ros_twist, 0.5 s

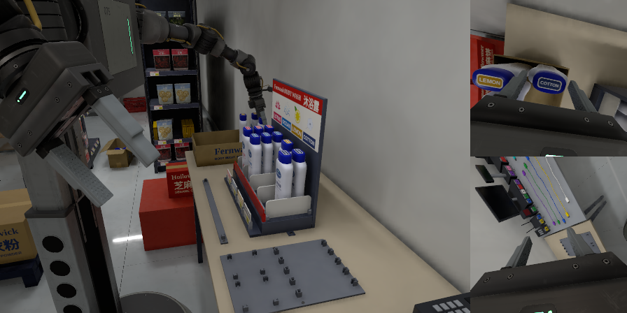R 312 -563 475, 63 -14 -77, -75 16 -64, 70. L 560 658 191, 26 5 -96, 19 -98 0, 82. Base. Camera 430 -843 607, -1 93 -38, 100 0 -1

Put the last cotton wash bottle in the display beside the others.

right_twist: {linear: {x: 0.000, y: 0.000, z: 0.000}, angular: {x: 0.00, y: 0.00, z: 0.00}}
right_gripper: {position: 0.070}
left_twist: {linear: {x: 0.001, y: -0.001, z: -0.001}, angular: {x: 0.00, y: 0.00, z: 0.00}}
left_gripper: {position: 0.051}
cmd_vel: {linear: {x: 0.000, y: 0.000}, angular: {z: 0.000}}
